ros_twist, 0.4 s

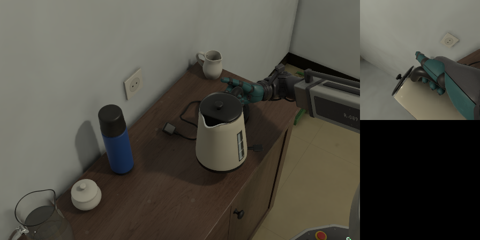R 545 37 1032, -24 95 21, 97 24 3, 0, tips 64 95 79, 21 40 78, 5 32 68, -11 29 64, -28 42 75. Camera 137 808 1959, 41 -52 -75, -81 -58 -4

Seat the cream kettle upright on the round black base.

twist: {linear: {x: 0.065, y: -0.166, z: 0.035}, angular: {x: -0.01, y: -0.02, z: -0.05}}
gripper: {position: 0.000}
thumb: {thumb_x: 0.000, thumb_y: 0.000, thumb_z: 0.000}
index: {index_x: 0.000, index_y: 0.000, index_z: 0.000}
middle: {middle_x: 0.000, middle_y: 0.000, middle_z: 0.000}
ring: {ring_x: 0.001, ring_y: 0.001, ring_z: -0.003}
little: {little_x: 0.002, little_y: -0.002, little_z: -0.005}
